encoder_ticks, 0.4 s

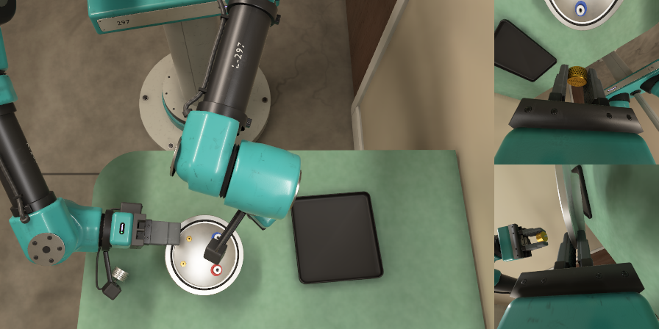R joints 2 54 70 64 63 -22, 750 -90 952, 18 95 -27, -17 -24 -96, 8. L joints -21 56 53 -11 86 151, 739 47 1044, -17 -7 -98, -80 -58 18, 29. Camera 944 11 1769, -34 6 -94, 18 98 -1
2073,2664,2845,2778,2768,1794,8,1808,2685,2656,1922,3024,3763,29

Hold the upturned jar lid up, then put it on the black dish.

2054,2657,2829,2718,2843,1750,0,1800,2717,2646,1959,3019,3921,0
